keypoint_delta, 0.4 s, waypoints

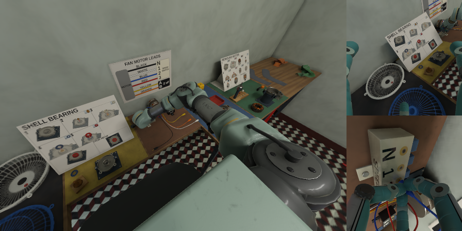R -186 624 554, -11 71 70, -7 -70 71, 1, tips 0 -5 139, 10 1 144, -10 1 143. L -567 302 -136, 2 25 97, 98 -21 3, 142, tips 0 82 147, 71 -41 147, -71 -41 147. Base. Head -33 48. Camera 677, 0 74 68, 100 0 0

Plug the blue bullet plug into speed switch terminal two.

R501514498501513486498489511t500511493i469489475m531490475 L500500501500500499500500499 B500500500 E501500
